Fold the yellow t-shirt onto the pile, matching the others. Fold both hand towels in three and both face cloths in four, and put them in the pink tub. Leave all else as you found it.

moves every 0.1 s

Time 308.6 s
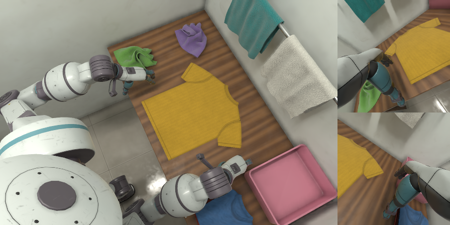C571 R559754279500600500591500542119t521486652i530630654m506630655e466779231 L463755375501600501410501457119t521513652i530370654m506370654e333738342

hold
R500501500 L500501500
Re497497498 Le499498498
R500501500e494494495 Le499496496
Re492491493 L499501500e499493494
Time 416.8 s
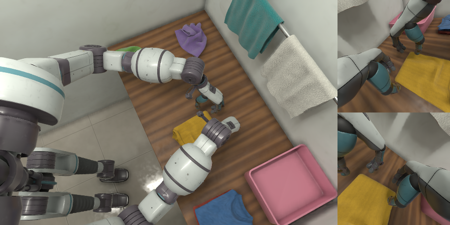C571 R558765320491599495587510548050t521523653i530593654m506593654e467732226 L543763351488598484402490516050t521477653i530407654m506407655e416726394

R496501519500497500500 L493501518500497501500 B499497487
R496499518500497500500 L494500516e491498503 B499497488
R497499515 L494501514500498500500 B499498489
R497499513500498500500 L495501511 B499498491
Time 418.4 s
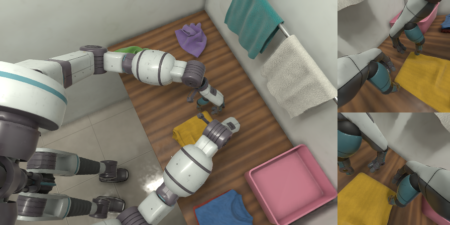C571 R559767320491599495585510551043t521528653i530590654m506591654e467729224 L544766350488598487401490512041t522472653i530410654m506409654e416726392

R502506498501495499500t501504500i500497500m500498500e508495488 L505507492503496499500t500494499i500504499m500504499
R502509499501495499500t501511498i500492499m500495499e508496488 L504510493503496499500t499505501i500498501m500500501
R501511498501495500500t500497501i500500501m500500501e507497488 L504511494503495499500
R501510499501495500500m500501501e507496489 L504510495503495498500
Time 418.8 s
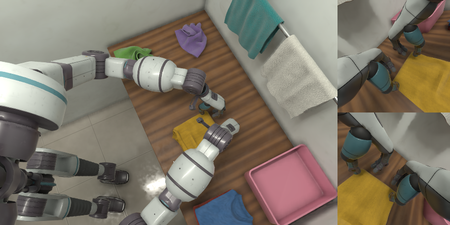C571 R560770320493600495582509557029t522536652i530584654m506587654e471727219 L546769347490599490401491505040t521471653i530411655m506411655e418730388

R501510499i500505501m500502501e506495490 L502511496503496498500t500502500
R500511499500498499500e505496492 L500512498503497499500
R500512500e504497493 L500512499
R500512500t500499500e505497494 L500513500
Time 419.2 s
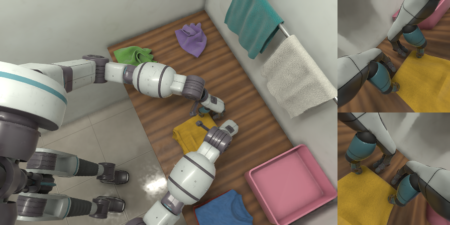C571 R560775319494600495579508560041t521527653i530589655m506589655e473725216 L547774346492599493400492500042t521473653i530411655m506411655e417732384

R501512500e505496495 L500514500
R500511500e504496495 L500513500
R500507500 L500507500
hold
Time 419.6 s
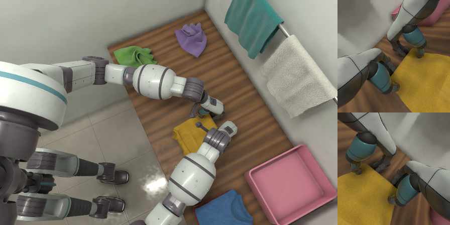C571 R560779319494600495579508560042t521527653i530589655m506589655e475724214 L547778346492599493400492500042t521473653i530411655m506411655e416733383

L499503500
R500502500
Rt500502500i500498500m500498500 Lt501499501i500503500m500503500
R500501499t500505500i500494500m500494500e502499496 L499503500t500496501i500506500m500506500
R499501498e505496493 L498503500t500495500i500506499
